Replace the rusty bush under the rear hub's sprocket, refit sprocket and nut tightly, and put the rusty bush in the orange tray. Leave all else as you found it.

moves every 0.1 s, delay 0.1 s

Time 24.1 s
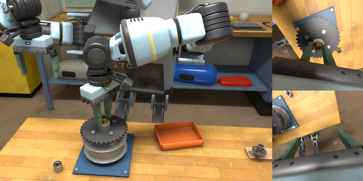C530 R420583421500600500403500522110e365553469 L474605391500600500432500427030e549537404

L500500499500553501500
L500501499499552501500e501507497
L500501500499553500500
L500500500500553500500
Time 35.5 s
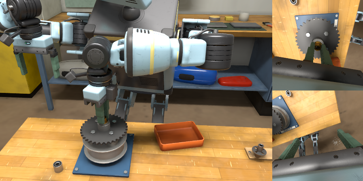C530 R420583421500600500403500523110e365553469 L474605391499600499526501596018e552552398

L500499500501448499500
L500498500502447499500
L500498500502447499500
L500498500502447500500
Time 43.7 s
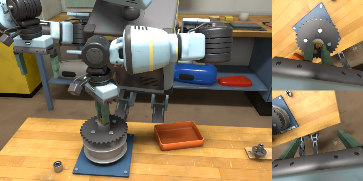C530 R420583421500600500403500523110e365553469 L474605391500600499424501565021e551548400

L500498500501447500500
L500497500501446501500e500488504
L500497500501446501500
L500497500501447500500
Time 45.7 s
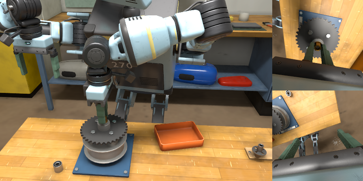C530 R420583421500600500403500522110e365553469 L474604391500600499487499401022e549535405

hold
hold
L500499501500517500500
L500498501500539500500
L500498500500550501500
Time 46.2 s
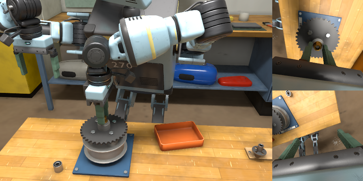C530 R420583421500600500403500523110e365553469 L474604391500600499477499403030e549536404

L501500499500554501500
L501500499500554500500
L500500500500553500500
L499501500500554500500e500508497
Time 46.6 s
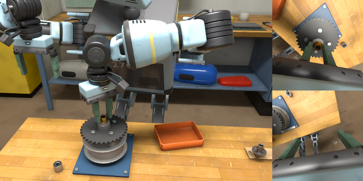C530 R420583421500600500403500522110e365553469 L474604391500600500414500448030e550541402

L500501500500554501500
L500500500500554501500
L500500500499553500500
L500500500500554500500
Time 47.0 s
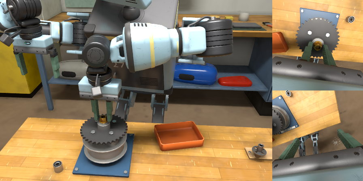C530 R420583421500600500403500522110e365553469 L474604391500600500407500537030e551547400

L500500500500554501500
L500501499500553501500e500506498
L500500500500553500500
L500500500500554500500
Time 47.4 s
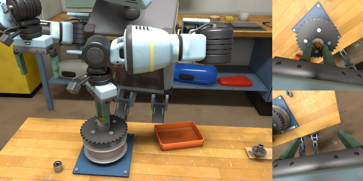C530 R420583421500600500403500522110e365553469 L474604391500600500454500589030e551549399

L500501500500554501500
L500501500500554501500
L500500500500554500500
L500500500499553500500e499505499
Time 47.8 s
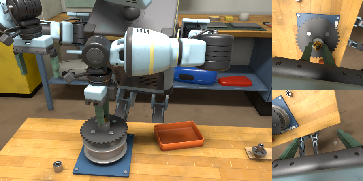C530 R420583421500600500403500522110e365553469 L474604391500600500535500594030e551554398

L500500500500554501500
L500500500500554501500
L500500500500553500500e500502500
L500501500500554500500
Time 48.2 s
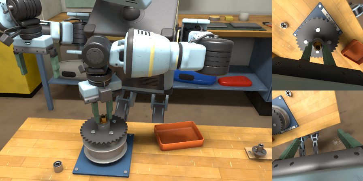C530 R420583421500600500403500523110e365553469 L474604391500600500592500538030e551556397

L500500500500554500500
L500500500500554501500
L500501500500554501500
L500501499499554500500e500502499
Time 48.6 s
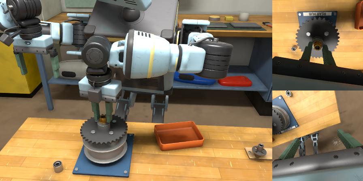C530 R420583421500600500403500523110e365553469 L474604391500600500591500459030e551559397

L500500500499554500500
L500500501500538500500
L500501500500515500500
hold
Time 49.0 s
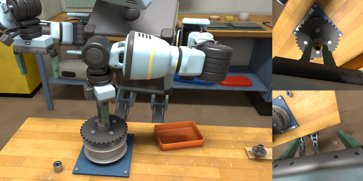C530 R420583421500600500403500523110e365553469 L474605391500600500541500409030e551560397

L500500500500500500470
hold
hold
hold
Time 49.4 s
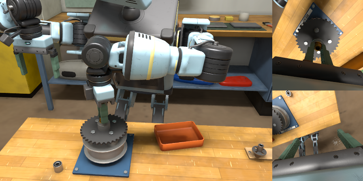C530 R420583421500600500403500523110e365553469 L474605391500600500538500408018e551560397

L500500499500499500500
L500500499500483500500
L500499499500462500500
L500499499500450500500
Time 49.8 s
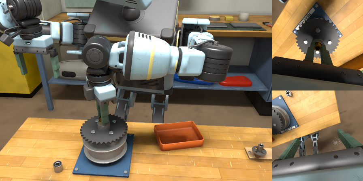C530 R420583421500600500403500523110e365553469 L474605391500600500554500416018e551560397

L500499499500445499500
L500499499500445499500e499493501
L500499499501445499500
L500500500501446500500
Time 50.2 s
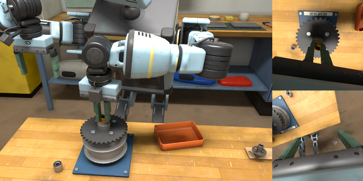C530 R420583421500600499403500522110e365552469 L474604391500600500598500482018e551558397

L500500500500446500500e500494501
L500499500500446500500
L500499500500447499500
L500499500500446499500e499491502
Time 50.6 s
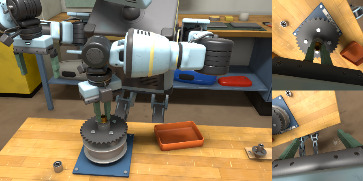C530 R420583421500600500403500523110e365553469 L474604391500600500580500560018e551556397

L500500500500446500500
L500500500500446500500
L500500500500447500500
L500499500500447499500e500489503
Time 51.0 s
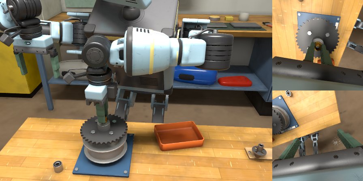C530 R420583421500600500403500523110e365553469 L474604391500600500510500599018e551553398

L500499500500446499500
L500499500500446500500
L500500500500446500500
L501500500500446500500
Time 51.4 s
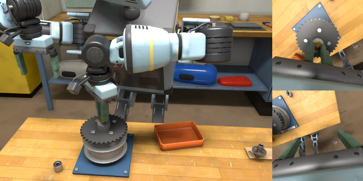C530 R420583421500600500403500522110e365553469 L474604391500600500434500575018e551549399

L500499500500446500500
L500499500501447499500e499489504
L500500500501446499500
L500500500500446499500
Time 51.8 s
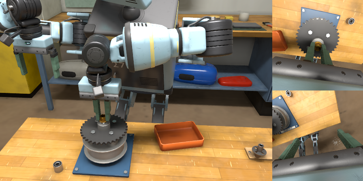C530 R420583421500600500403500522110e365553469 L474604391500600500400500503018e551545400

L500499501500446499500
L500499501500446500500
L500500500500447500500e498486506
L500500500500446499500
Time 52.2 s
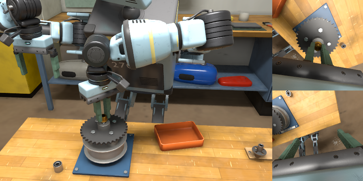C530 R420583421500600500403500522110e365553469 L474604391500600500430500429018e550541402

L500499500500447499500
L500499500500462500500
L500500500500485500500
L500500500
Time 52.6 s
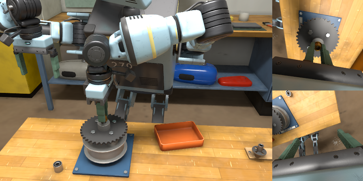C530 R420583421500600500403500522110e365553469 L474603391500600500487500401018e549535405

hold
R500500500500500500460 L500499500500500500500
R507502496500499500460e505495494 L500494500500501500500
R517505491501498500460e510489488 L500486500500503500500
R528507485500498500464e517489478 L509482495500508500500
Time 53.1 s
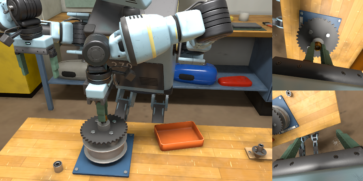C530 R421583420500600500402500522096e366552469 L474602391500600500486500401018e549535405

R536509480500498500500e522493470 L520483489500514500500
R540511477500497500500 L530489483500518500500
R541511477500497500500 L537499480500519500500
R541511477500497500500 L540505478500518500500
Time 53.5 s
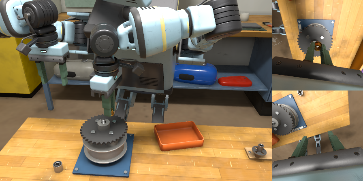C530 R436587412500600500402500518060e375549456 L482595386500600499468500405018e557534405

R541511477500497500500 L541506478500517500500
R540511477500497500500e534498473 L541507478500518500500
R541511477499497499500 L540511479500518500500
R540510478499497499500 L535520481500518500500
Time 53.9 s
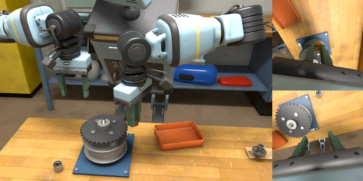C530 R454592402500600501401499514060e390549442 L500598377500600500443500418018e572539403

R538510479500498500500 L530529484500518500500
R532509482500498500500 L522536488500518500500e516518498
R525507486499497500500 L514542492500518500500
R514503492 L506545497499518500500
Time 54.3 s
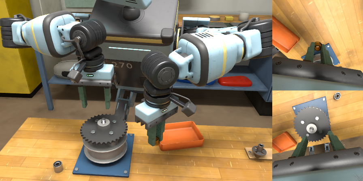C530 R470597393500600501400500510060e406550433 L513610369500600500423500437018e583547403

L501545499499518501500
R500500500 L500540500500518501500
L500532501500517500500
L500520501500512500500
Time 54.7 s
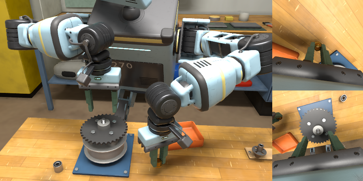C530 R474598391500600500400500508060e409551431 L515629368500600500408500461018e583557400

L499507500500505500500
hold
hold
hold
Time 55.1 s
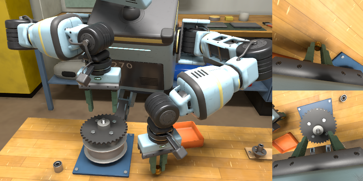C530 R474598391500600500400500508060e409551431 L515635368500600500404500471018e583560400

hold
R499511500500500500494 L500505500
R498522499 L500511500
R498527499501499500500 L500511500
R500526500e497510499 L500507500e499500499
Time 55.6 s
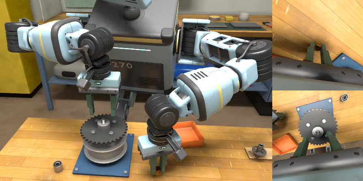C530 R473604391500600500400500508054e408555431 L515638368500600500404500471018e582561399

R500522500 L501504500
R500515500 L501503501
R500508500 L501503501500500500500
hold
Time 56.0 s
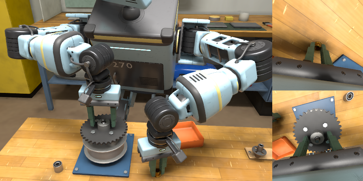C530 R473612391500600501400500507054e408558430 L515638368500600500404500471018e582561399

hold
R500500500500500500460
R500500500500500500460
R500500499500500500460
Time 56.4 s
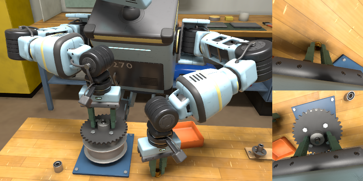C530 R473612391500600501400500507044e408558430 L515638368500600499404500471018e582561399

R500500499500500500490
R500499499500500500490
R500496499500500500490
R500492499
R500488499
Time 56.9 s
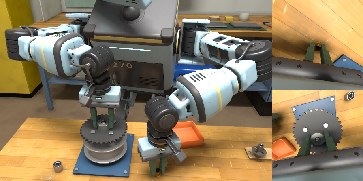C530 R473612391500600501400500507038e408558430 L515638368500600500404500471018e582561399

R500484499499500500500
R500486500
hold
hold
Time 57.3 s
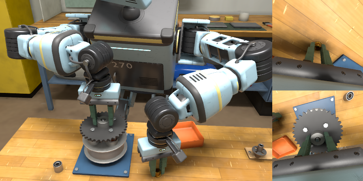C530 R473610391501600501400501507038e407557431 L515638368500600500404500471018e582561399

hold
L500500500
hold
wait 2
R500485500 L501501501500500500526
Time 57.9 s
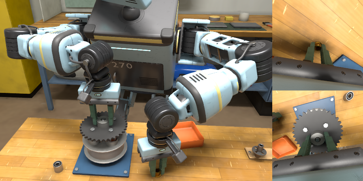C530 R473610391501600501400501507038e407557431 L515638368500600500404500471018e582561399

R500476500 L501502501
R500472500
R498469501 L500499500
R489466503 L500489500500501500500
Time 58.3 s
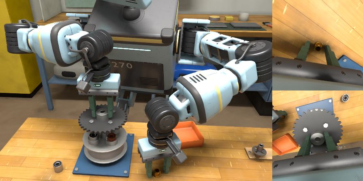C530 R473601391500600500400500507038e408553431 L515639368500600500404500471044e582561399

R478467505 L500478500500502500500
R463480508e472492515 L500466501500504500500
R452493510e462498520 L499458501500505500500
R447500511e458503524 L499452500500506500500
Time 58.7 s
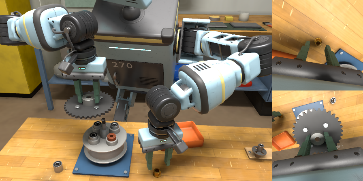C530 R461591393500600500400500507038e401549435 L515627368500600500403500475044e583557400

R447500511e460505526 L499451500500506500500
R448501511e463507527 L497451502500506500500
R449504511e466508528 L493453505500506500500
R452512510e469513527 L483460511500506500500
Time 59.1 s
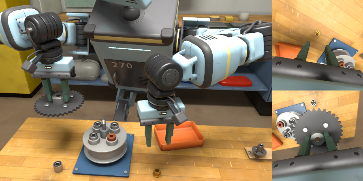C530 R438593398500600500400500507038e383551447 L514606369500600500401500484044e584548403

R456521508e472517526 L472469517500505499500
R465532507e478517522 L465482522500505499500
R474540505e483517518 L461493525500506500500
R486545503 L460499526500506500500
